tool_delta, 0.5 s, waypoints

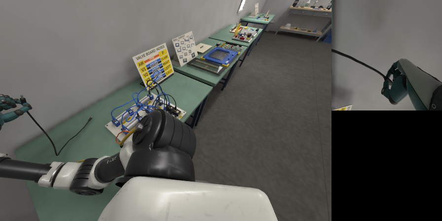R -547 315 320, 30 20 93, -93 -16 33, 2, tips 18 35 105, 18 58 107, 6 46 62, -10 43 55, -22 42 50. Base. Head -85 49. Camera 680, 0 75 66, 100 0 0

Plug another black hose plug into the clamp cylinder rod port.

R377497450500469503498t501508496i502492495m500500500r500500500l500500501 B500500500
